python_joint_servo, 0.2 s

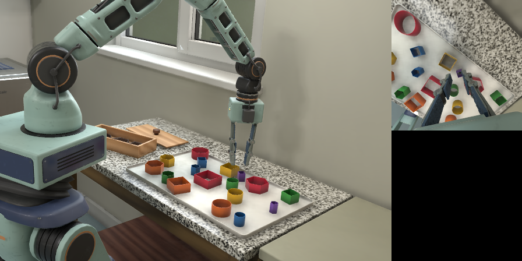R joints 41 46 7 91 -7 44 -64, 474 -315 77, 0 1 -100, 55 -83 -1, 31. Torso joints 371. Base. Camera -702 -750 557, 85 43 -31, 47 -88 6
arm.servo_j([0.709, 0.810, 0.125, 1.589, -0.116, 0.760, -1.121])
arm.gripper.move(0.031)
torso.move(0.371)
base.move(0.000, 0.000, 0.000)

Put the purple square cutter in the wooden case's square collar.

arm.servo_j([0.722, 0.840, 0.122, 1.559, -0.119, 0.757, -1.133])
